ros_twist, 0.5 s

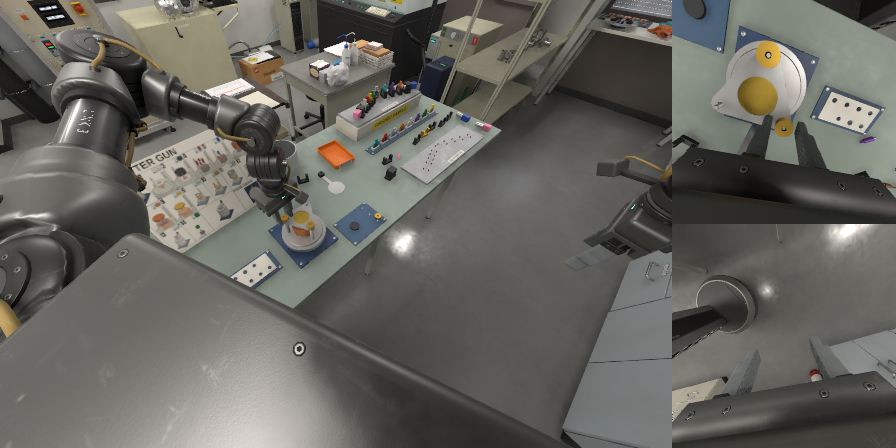R 479 -309 1181, 0 0 -100, 88 -48 0, 69. L 419 341 997, -1 0 -100, -96 29 1, 32. Base. Camera 115 30 1550, 51 23 -82, 41 -91 0

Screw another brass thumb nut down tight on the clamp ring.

right_twist: {linear: {x: 0.000, y: 0.000, z: 0.000}, angular: {x: 0.00, y: 0.00, z: 0.00}}
right_gripper: {position: 0.069}
left_twist: {linear: {x: 0.000, y: 0.000, z: 0.000}, angular: {x: 0.00, y: 0.00, z: 0.01}}
left_gripper: {position: 0.012}
cmd_vel: {linear: {x: 0.000, y: 0.000}, angular: {z: 0.000}}
